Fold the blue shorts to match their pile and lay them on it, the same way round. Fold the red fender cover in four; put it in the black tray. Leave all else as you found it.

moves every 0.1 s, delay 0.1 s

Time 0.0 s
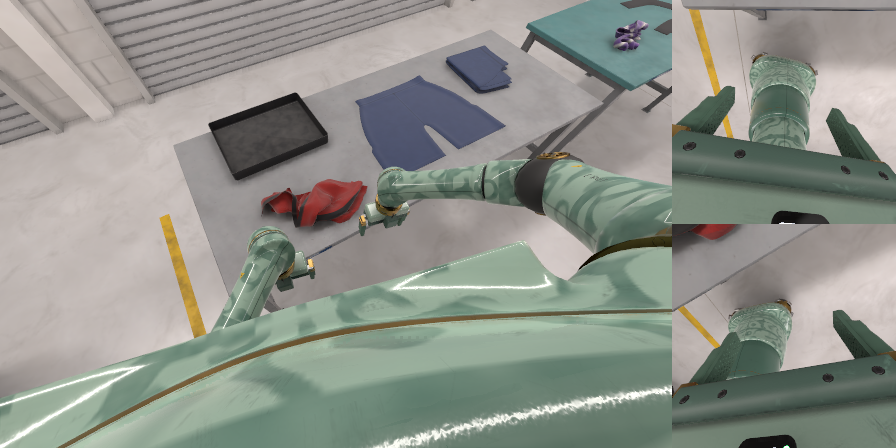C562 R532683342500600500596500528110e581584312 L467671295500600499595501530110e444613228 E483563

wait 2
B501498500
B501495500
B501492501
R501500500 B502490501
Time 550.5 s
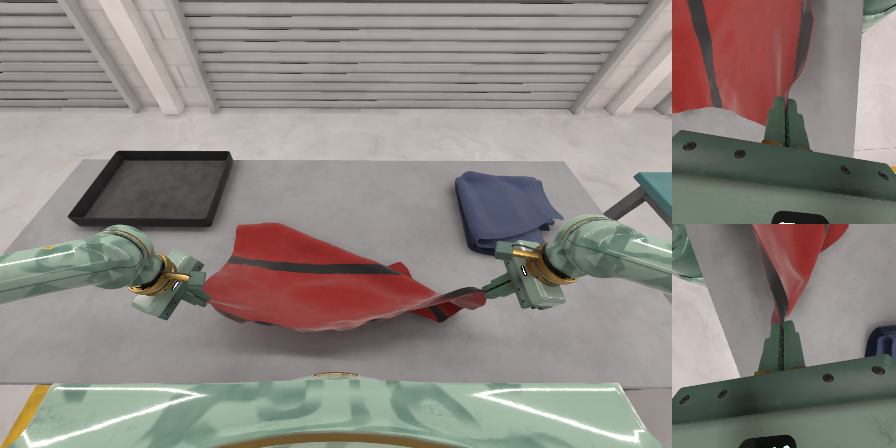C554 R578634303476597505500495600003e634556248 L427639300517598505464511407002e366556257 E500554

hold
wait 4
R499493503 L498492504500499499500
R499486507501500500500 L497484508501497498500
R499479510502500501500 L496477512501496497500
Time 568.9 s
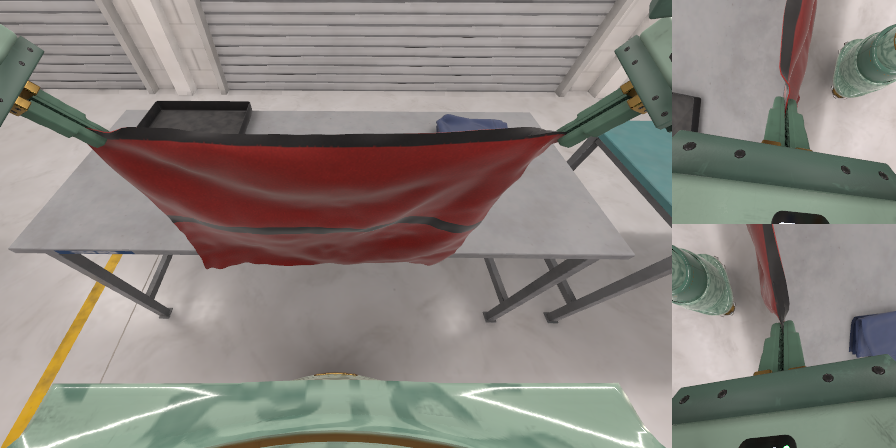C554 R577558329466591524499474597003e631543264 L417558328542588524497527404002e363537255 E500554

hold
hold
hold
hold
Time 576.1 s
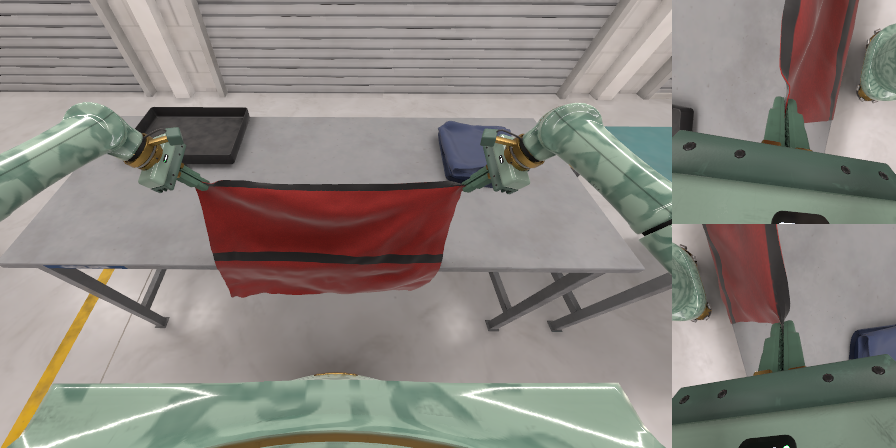C554 R577618363466591524500474597003e613572278 L418618363542588523497527404002e379561279 E500554

B526500499
B527500499
B527500499
B527500499
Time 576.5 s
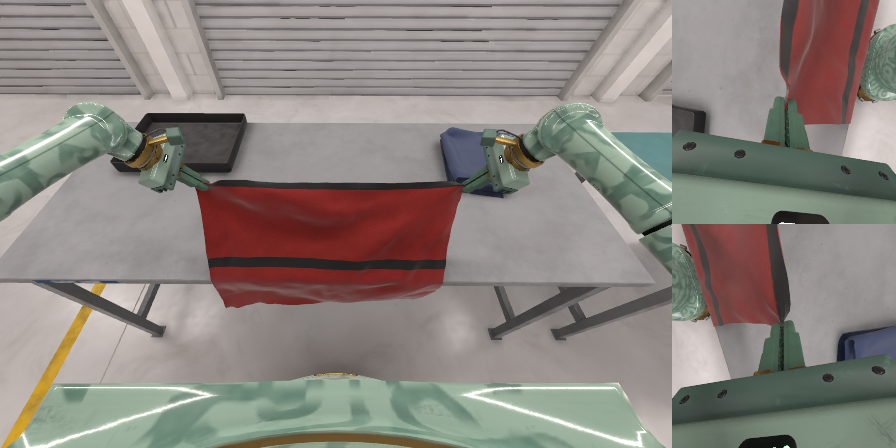C554 R577618363466591524500474597003e613572278 L418618363542588523497527404002e379561279 E500554

B527500500
B527500500
B525500499
B524500499
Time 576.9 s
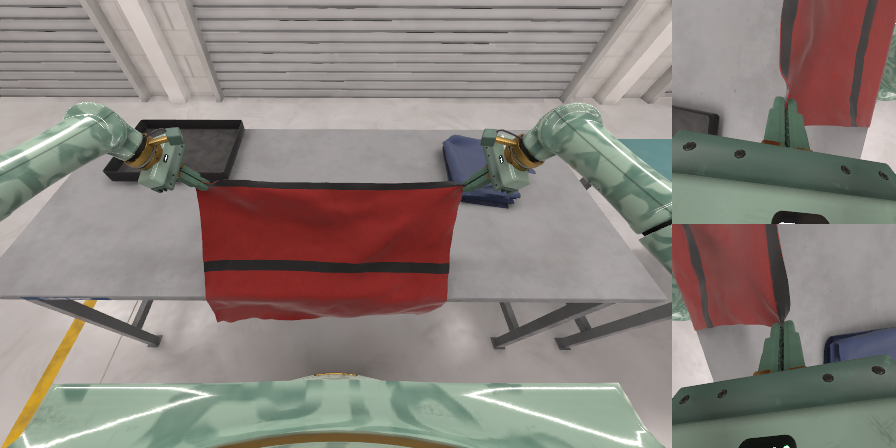C554 R577618363466591524500474597003e613572278 L418618363542588523497527404002e380561279 E500554

B522501499
B520501500
B517500500
B515500500
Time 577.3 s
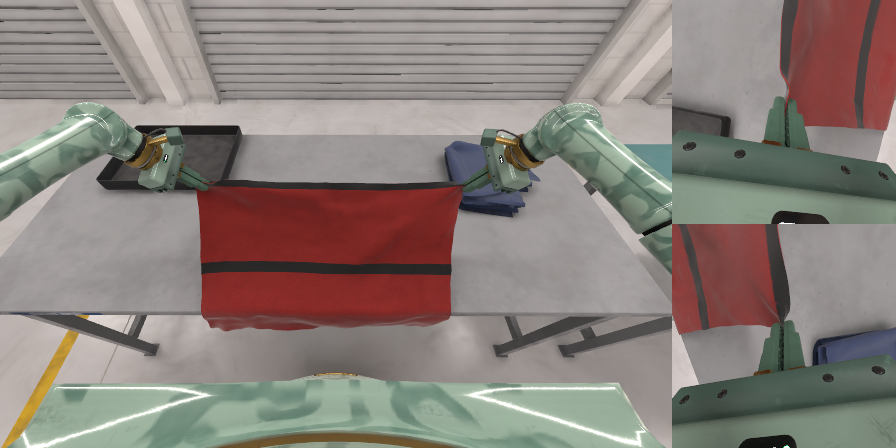C554 R577618363466591524500474597003e614572278 L418618363542588523497527404002e380561279 E500554

B512500499
B509500499
B506500500
hold
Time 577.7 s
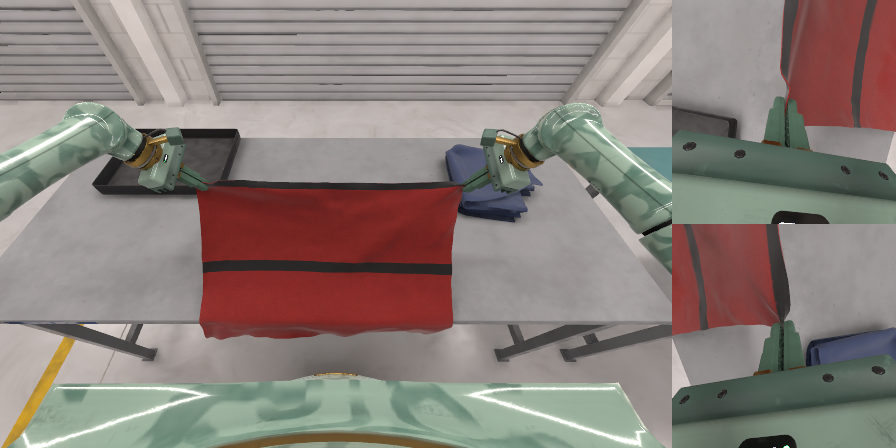C554 R577618363466591524500474597003e613572279 L418618363542588523497527404002e379561280 E500554

hold
hold
hold
hold
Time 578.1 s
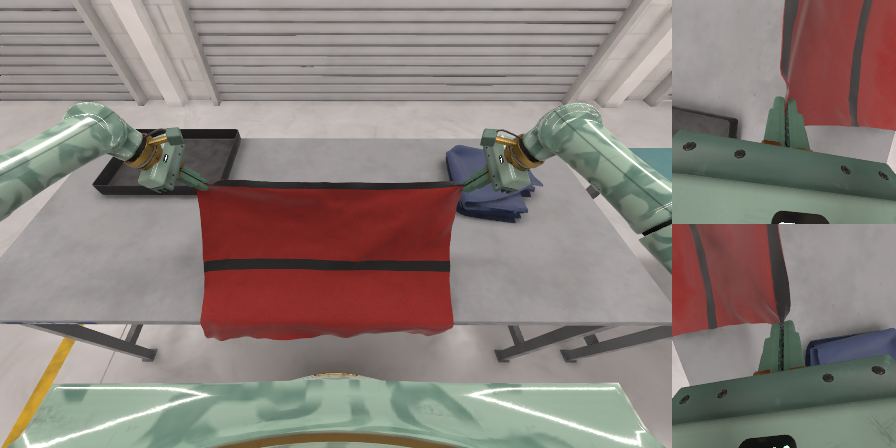C554 R577618363466591524500474597003e613572280 L418618363542588523497527404002e379561280 E500554

hold
hold
hold
hold
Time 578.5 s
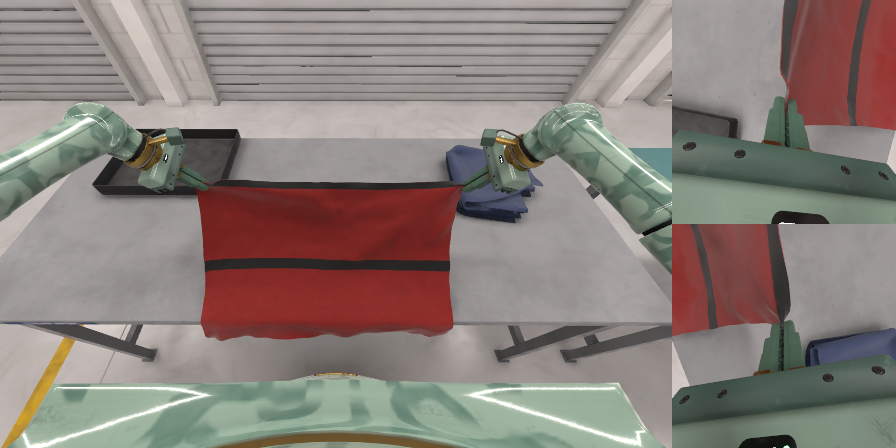C554 R577618363466591524500474597003e613572280 L418618363542588523497527404002e379561280 E500554

hold
hold
hold
hold
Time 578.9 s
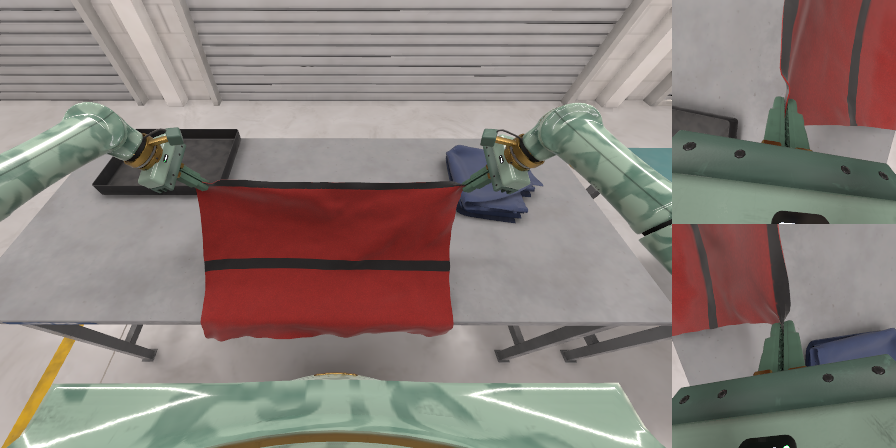C554 R577618363466591524500474597003e613572280 L418618363542588523497527404002e379561280 E500554

hold
hold
hold
hold
hold
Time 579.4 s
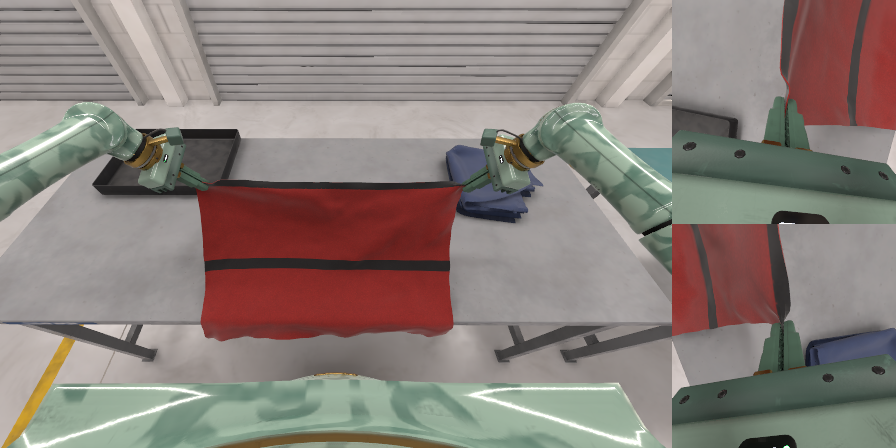C554 R577618363466591524500474597003e613572280 L418618363542588523497527404002e379561280 E500554

hold
hold
hold
hold
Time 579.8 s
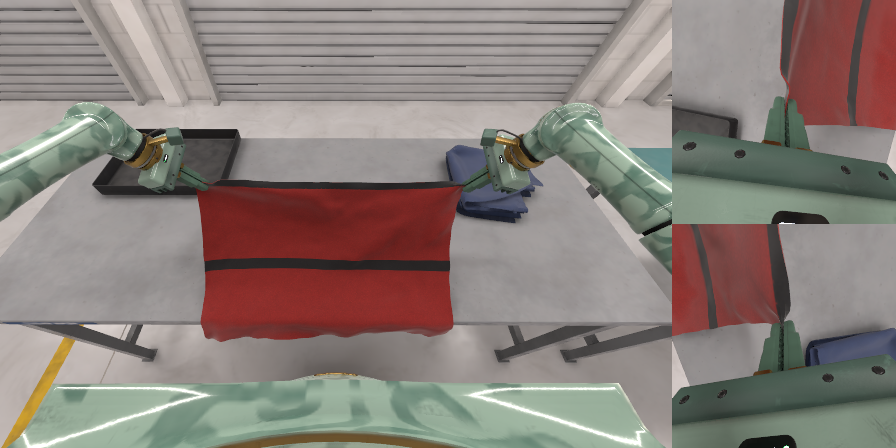C554 R577618363466591524500474597003e613572280 L418618363542588523497527404002e379561280 E500554

R500500505502500500500 L500500504502500500500
R500501512505500500500 L499501510505500500500
R499502518507500500500 L499502516507500500500
R499502522509500500500 L499502520508499500500
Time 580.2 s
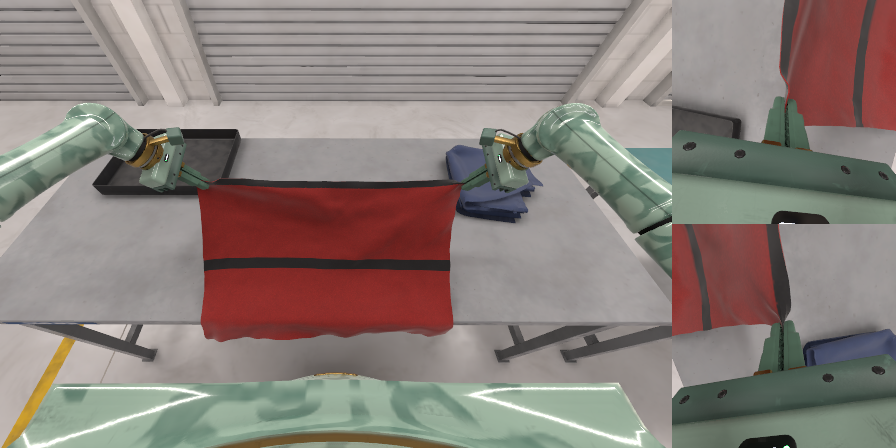C554 R577618365465590527499471596003e612572280 L417618365542587526497530405002e380562281 E500554

R499502524510500500500 L499503522509499500500
R500503524510500500500 L499503522510499500500
R500504524510500500500 L500503522510500500500
R500504523510501500500 L500503522510500500500
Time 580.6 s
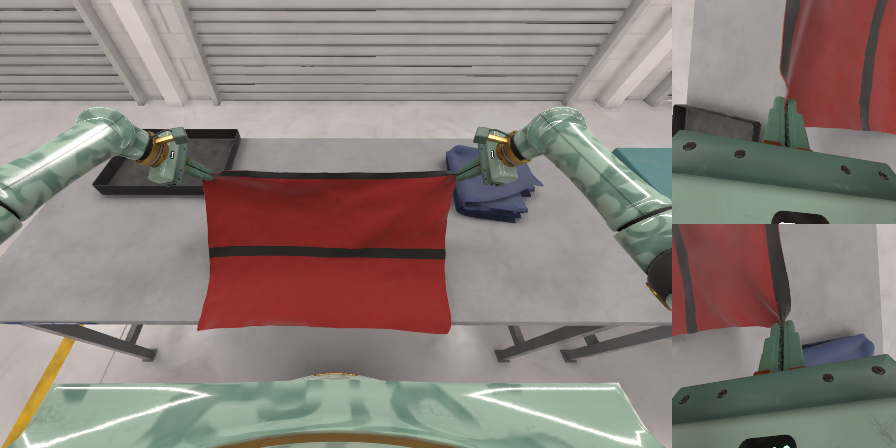C554 R577620375465586538499459591003e608575283 L417620374542583537497542409002e384565283 E500554

R500504523510501500500 L499505523510499500500
R500505523509500500500 L499505522510499500500
R499505521509500500500 L500505521509500500500
R500504518508500500500 L500504519508500500500
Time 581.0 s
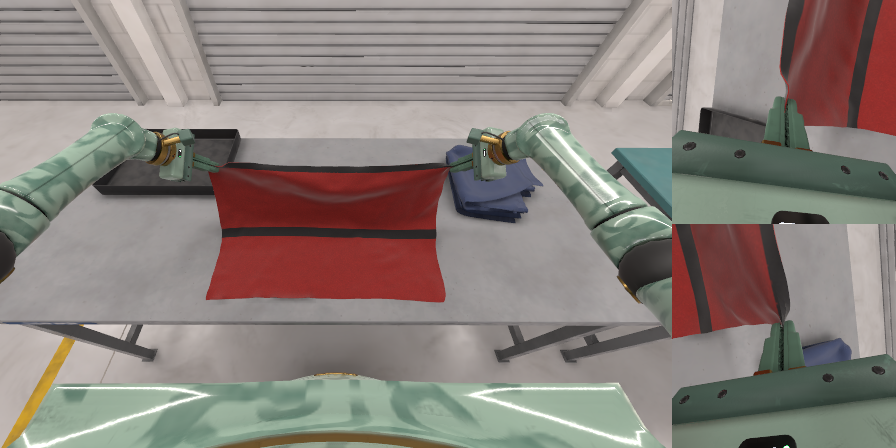C554 R577622386465580549499447585003e602577287 L417622384542577549497555416002e389569286 E500554

R501504514507501500500 L500504514506500500500
R500502510505501500500 L500502510505499500500
R500501504 L500501505
hold
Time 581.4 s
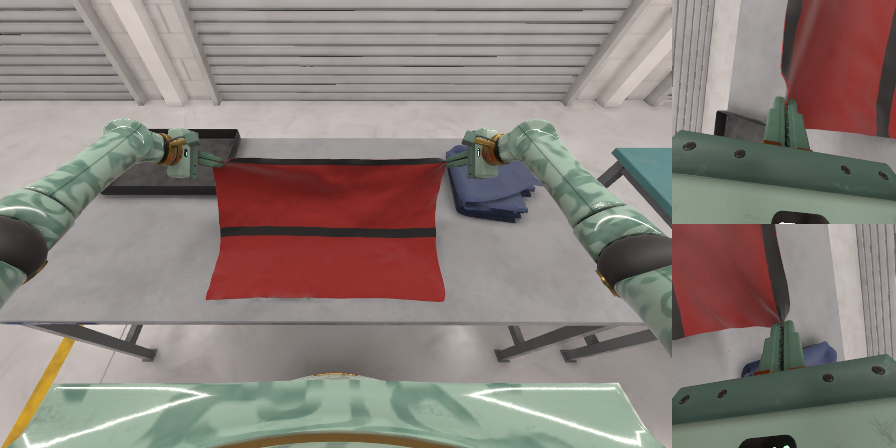C554 R577624392465574557500439579003e598578289 L417624391542572556498562422002e394571289 E500554

hold
hold
hold
hold
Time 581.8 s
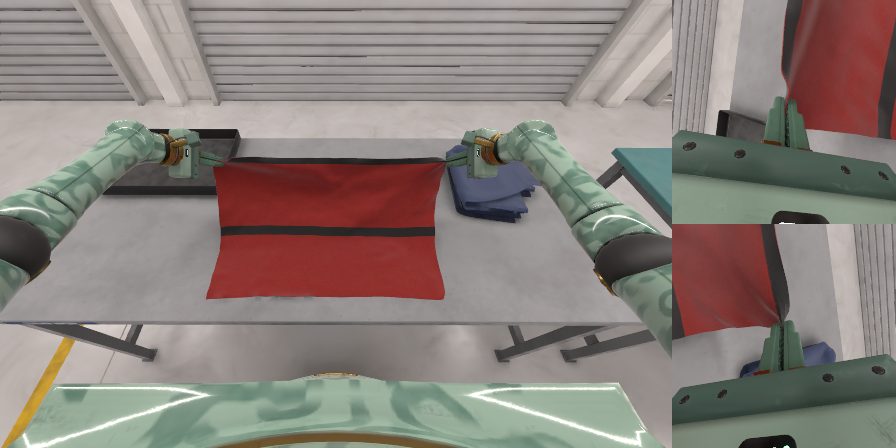C554 R577624393465574557500439579003e598578289 L417624391542571556498563422002e395571290 E500554

hold
hold
hold
hold
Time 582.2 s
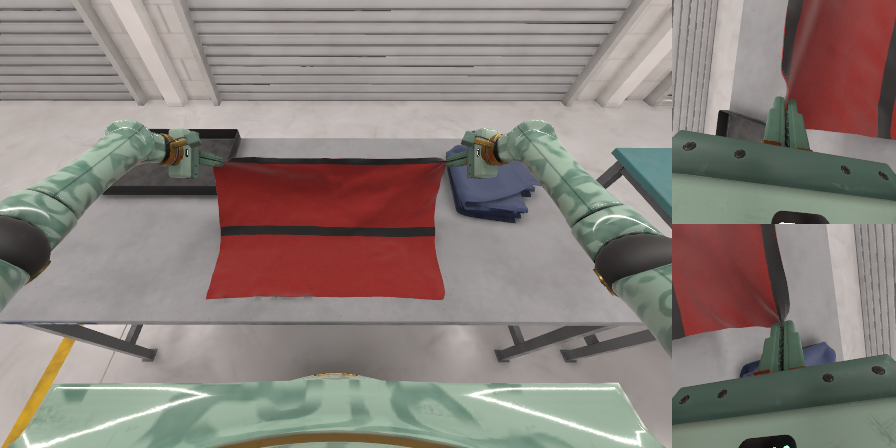C554 R577624393465574557500439579003e598578289 L417624391542571556498563422002e395571290 E500554

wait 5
R499500493 L500500493500501501500
R499500486 L500500486501502501500
R499500479 L499500479501502501500
R500501474499500500500 L499501475500503502500
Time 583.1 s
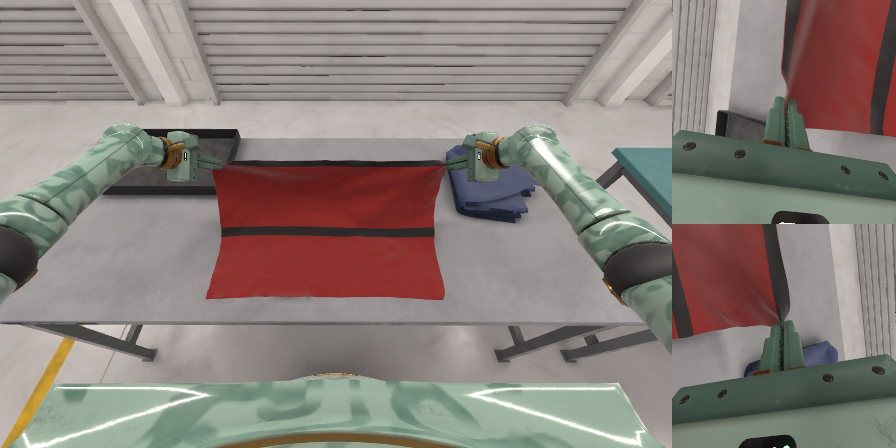C554 R577625389466574558500439579003e600580286 L417624388542572556496563422002e392572287 E500554

R499502472 L499502473500503502500e478496480
R499503471498499500500 L499503472500503502500
R499502471 L499502472500504502500
R499502471498500500500 L500502471500504502500
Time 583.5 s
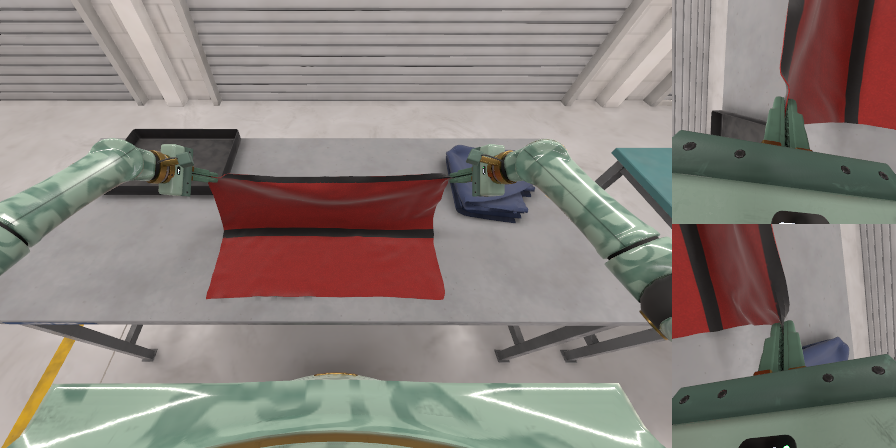C554 R576626377466575556499440580003e609581276 L416626376541573554490563423002e382570278 E500554

R499502471 L499502471500504502500
R499502472498499501500 L499502472500504502500
R499503472498499501500 L499502472500504502500
R500503472 L499503472500504502500
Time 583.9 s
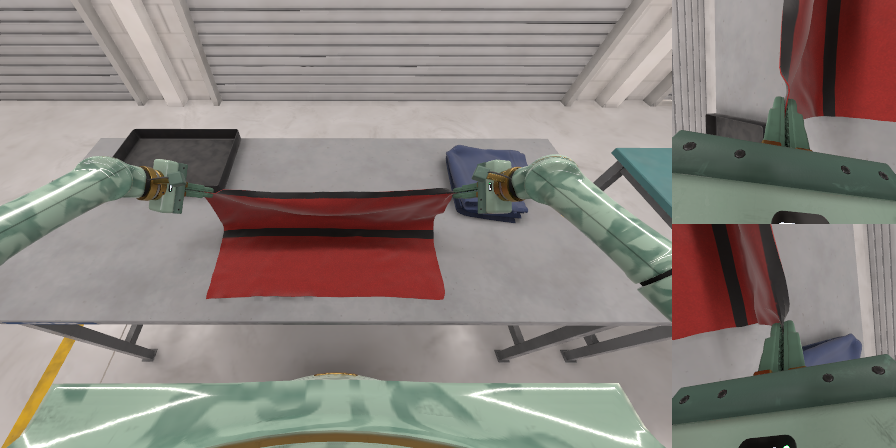C554 R576626365465577554499442582003e616581267 L416626364542574552484563424002e375569269 E500554

R500503473499500500500 L499503472500504502500
R499504473498500500500 L499504473500504502500
R499507474498500500500 L499507474500504503500
R499509474498500500500 L498510474500505503500
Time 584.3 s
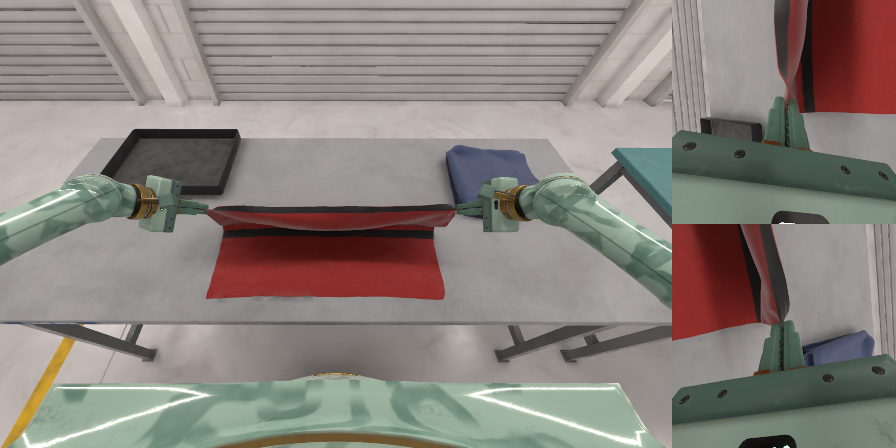C554 R575628353466578552499444583003e622578259 L416628352542576550477562425002e370565261 E500554

R498512474498500500500 L498512474500505503500
R498514475498500500500 L498514475500504503500
R499516476497500500500 L499515476500505503500
R499517477 L499516477500505503500
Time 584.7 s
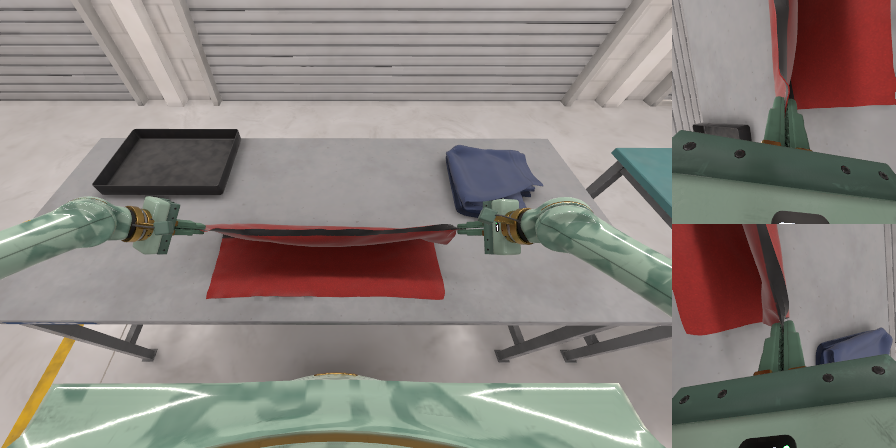C554 R575634342466580550499446584003e625576252 L415634341542578547469561427002e367563255 E500554

R499517479498499500500 L499517479501504503500
R499518480498499500500 L498519480501504503500
R499520481498500500500 L498521481500504503500
R498522483 L499522482499504503500
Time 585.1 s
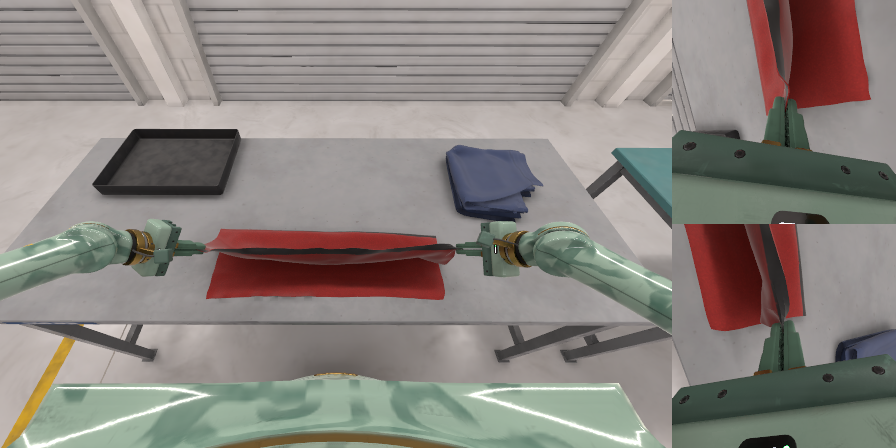C554 R574642333465581547499449586003e626576247 L415642332541579545462560430002e366563251 E500554

R499523484498500500500 L499522484500504503500
R499523485 L499523485500504503500
R499524486499500500500 L499524486500503502500
R499524488499500500500 L499524488500502502500
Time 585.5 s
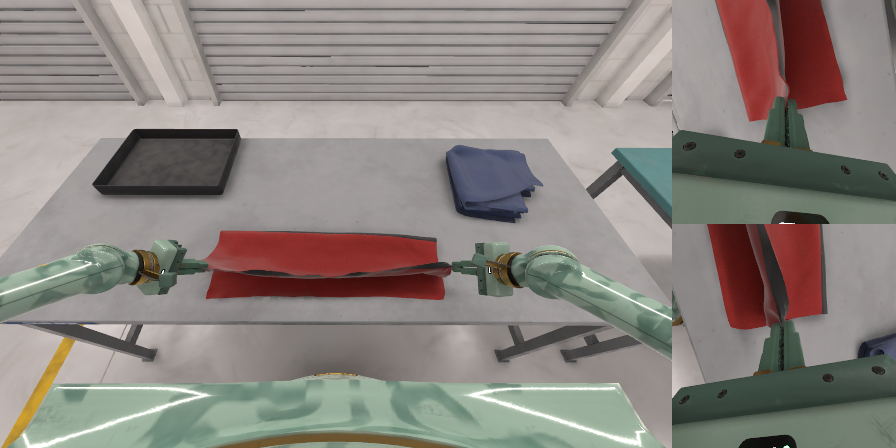C554 R574652326465582546499451587003e625578243 L414652325541581542455558432002e366565249 E500554

R500523490 L500522490500502502500
R500520492499500500500 L499520492
R500516494 L500517494500502501500
R500511496 L500511496
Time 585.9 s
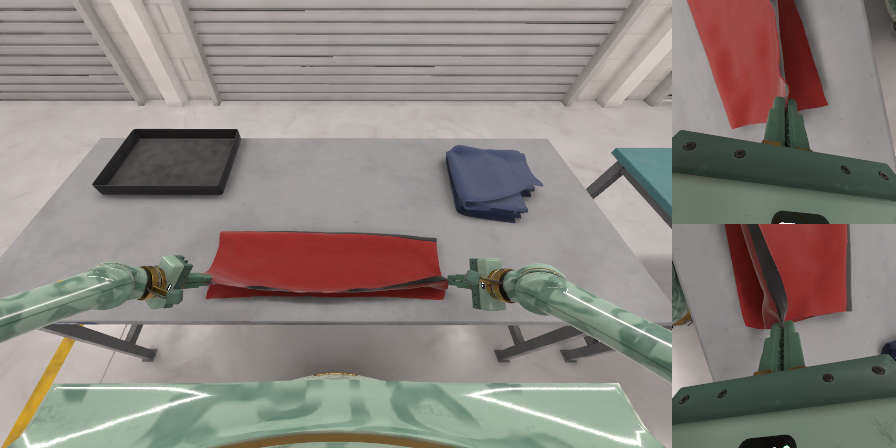C554 R574662322465583544499452588003e623582242 L414662321540582541452557433002e368570249 E500554

R500506498 L499505498
R500502499
L500500500
hold
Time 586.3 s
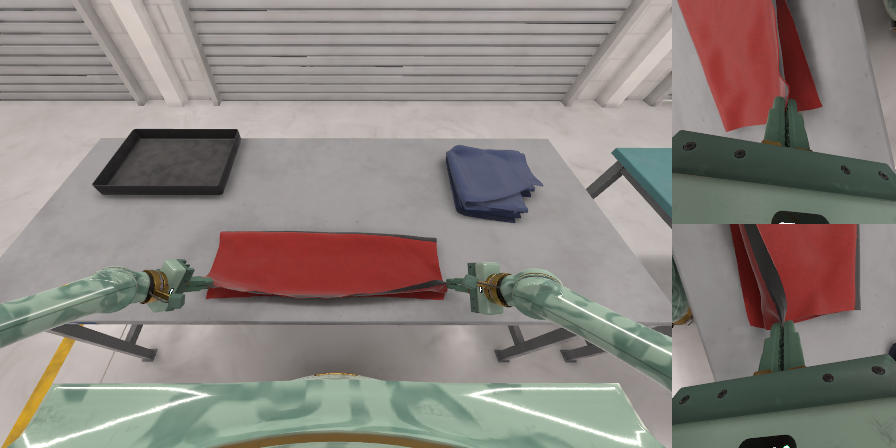C554 R574665321465583544499452588003e622584241 L414664320540582541451557433002e369572249 E500554

hold
hold
hold
R499500501
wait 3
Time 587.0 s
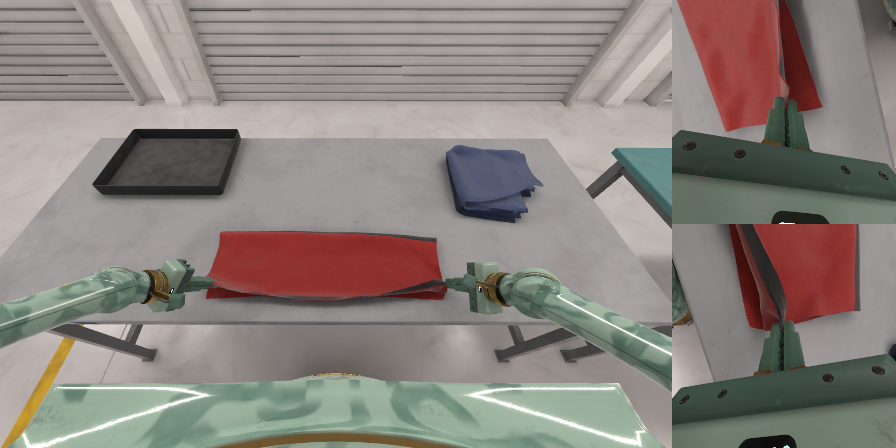C554 R573665322465583544499452588003e622584241 L414664320540582541451557433002e369572249 E500554

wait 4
R500492502 L500493502
R500484505 L500485504501499499500
R500477508500501500500e505493501 L500478507500498499500
R500473510e505492502 L500474510500497498500
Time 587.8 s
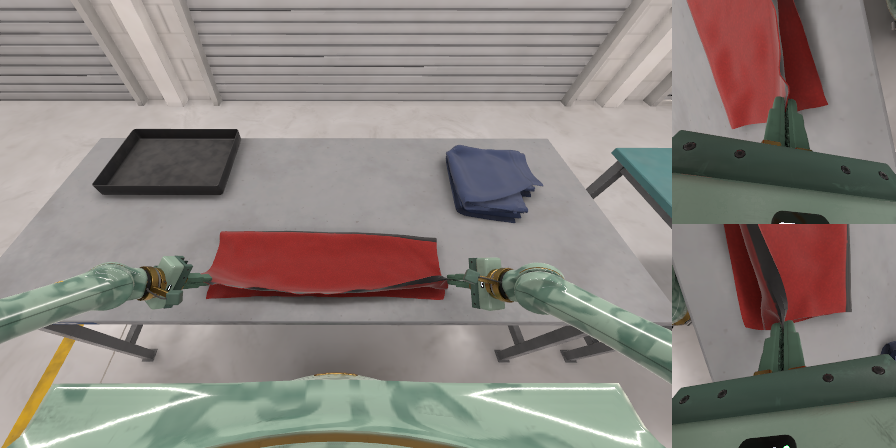C554 R573660323466583544499452588003e623582242 L414660321540582542453557433002e368570249 E500554

R500472512 L501472512500497498500
R500472514501500501500 L500473514500497498500
R500473517502500501500 L500473516500497497500
R500475518502500500500 L500474517500497497500
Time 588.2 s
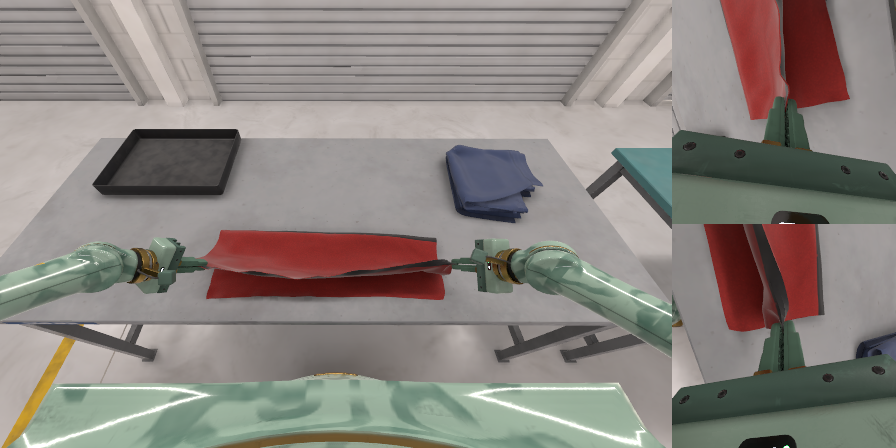C554 R573648329466582546500451587003e625579244 L414648327541580543458559431002e366565249 E500554

R500477518 L500477518500497498500
R500480517501500500500 L500480517500497498500
R500485514502500500500 L500485514500497498500
R500490510 L500489510
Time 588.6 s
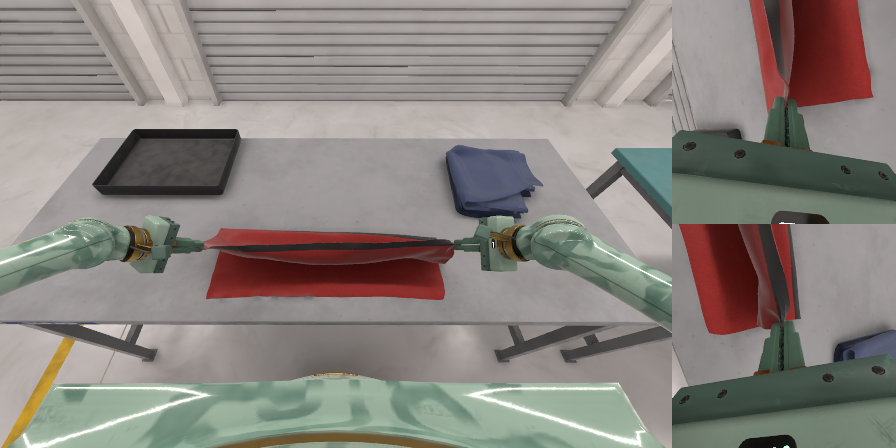C554 R573639336466581547500450586003e626577248 L414639335542579545463560429002e366563251 E500554

R500494505 L500494505
hold
hold
hold
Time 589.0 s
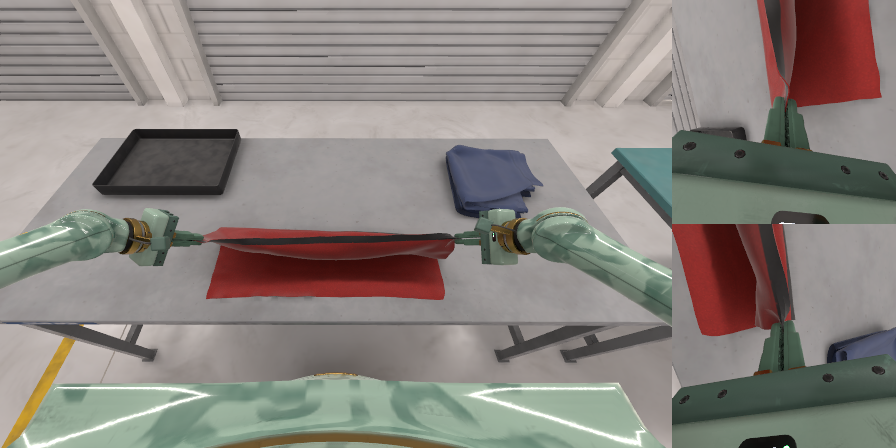C554 R573637338466581548500449586003e625577250 L414637337542579546464560429002e366562252 E500554

R500499500
hold
L500499500
B501500500
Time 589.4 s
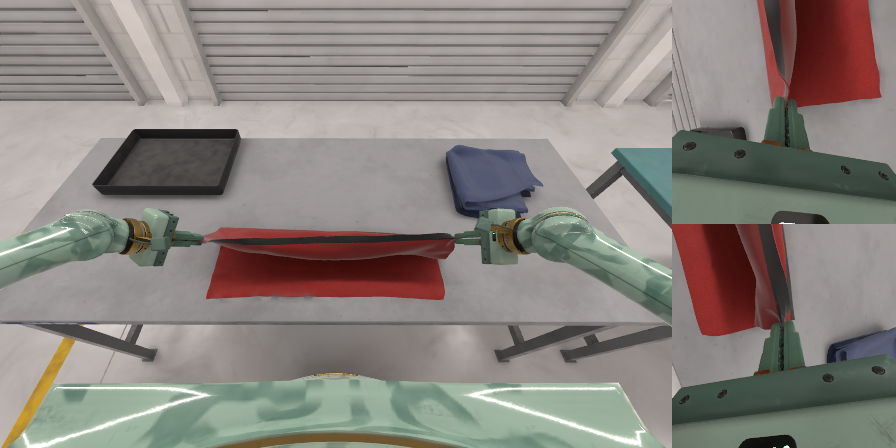C554 R573637338466581548500449586003e625577250 L414637337542579546464560429002e366562252 E500554

B505500500
B511500500
B517501500
B522501500
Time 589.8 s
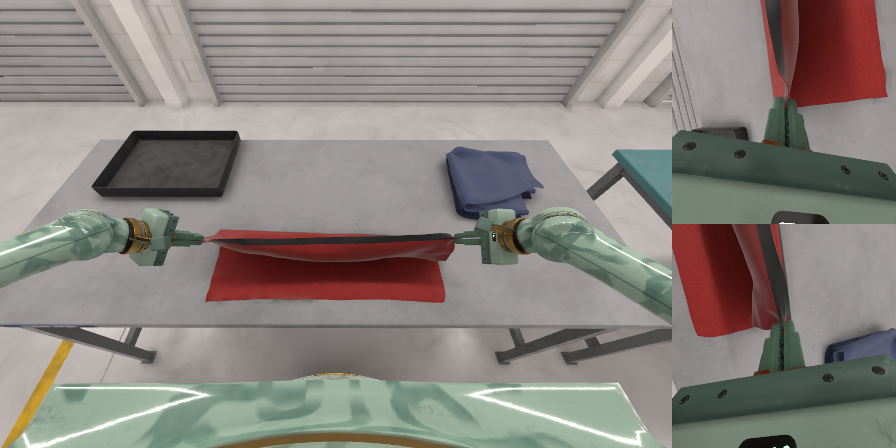C554 R573637339466581548500449586003e625577250 L414637337542579546464560429002e366562252 E500554

B525501501
B527501501
B527501500
B525500500
